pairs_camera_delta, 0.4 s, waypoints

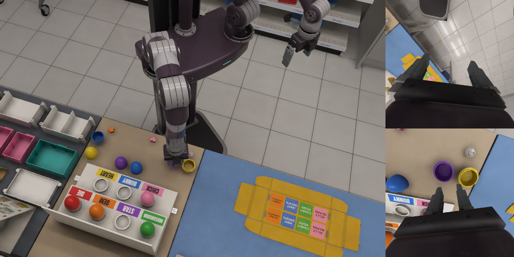R -70 139 1432, -4 49 87, 99 -6 8, 34. L 390 -268 1294, -3 49 87, 85 -44 28, 94. Base. Camera 1405, 3 -49 -87

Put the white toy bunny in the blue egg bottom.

R: position x=+62 y=-50 z=+62 rotation rx=+0.3 ry=-1.4 rz=-3.6 | L: position x=+1 y=+0 z=+0 rotation rx=-0.1 ry=-0.1 rz=+0.0 | base forward=+0 left=+0 turn_left=+0.0
